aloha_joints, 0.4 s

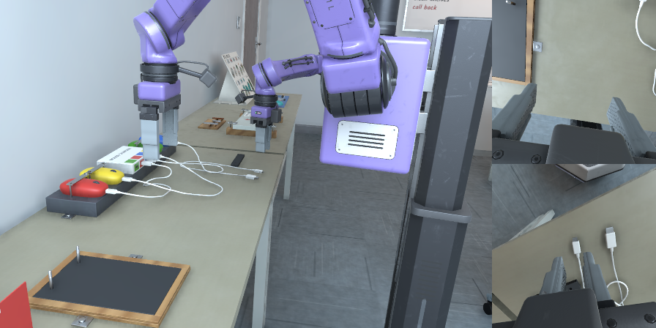R joints 86 69 86 138 -65 -104 -71, 344 -203 82, 0 0 -100, 12 99 0, 25. L joints 168 31 8 123 -22 -65 54, 414 274 192, 0 0 -100, 15 -99 0, 92. Torso joints 666. Base. Camera 22 977 413, 29 -91 -30, -95 -31 4
[2.939, 0.536, 0.141, 2.147, -0.379, -1.136, 0.941, 0.98, 1.500, 1.202, 1.493, 2.415, -1.131, -1.807, -1.241, 0.26, 0.666, 0.000, 0.000, 0.000]

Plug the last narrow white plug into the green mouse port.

[2.939, 0.536, 0.141, 2.147, -0.379, -1.136, 0.941, 0.98, 1.455, 1.167, 1.466, 2.360, -1.213, -1.754, -1.270, 0.26, 0.666, 0.000, 0.000, 0.000]
